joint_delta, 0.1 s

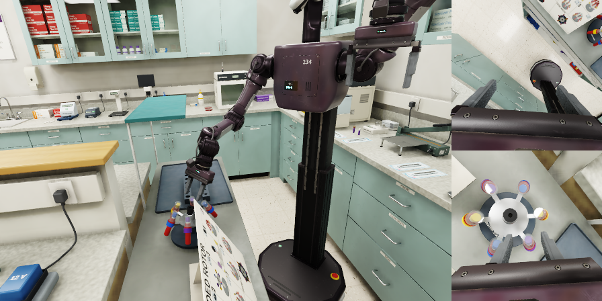R joints 20 22 -26 84 -34 -72 43, 582 -209 155, 39 -15 -91, 22 -94 25, 50. L joints -7 144 20 100 -84 53 117, 422 353 608, 0 0 -100, 0 -100 0, 110. Torso joints 942. Base. Camera 1098 518 684, -66 -66 -36, -70 72 -5

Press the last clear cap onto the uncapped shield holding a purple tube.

R454436621569430459513502 L502499500502499500500500 B500500500
